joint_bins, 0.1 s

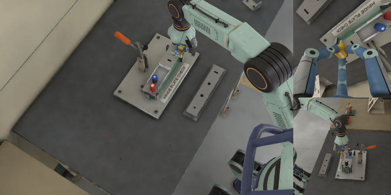R joints 15 24 74 3 72 -44, 528 -143 165, -1 -1 -100, 89 46 -1, 16, tips 0 -16 146, 13 8 145, -14 8 145. Torso joints 158. Base. Camera 157 486 1314, 28 -31 -91, -80 -59 -4

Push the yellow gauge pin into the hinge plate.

125 134 119 127 131 131 2 128 128 128 128 128 128 128 128 128 128 128 128 128
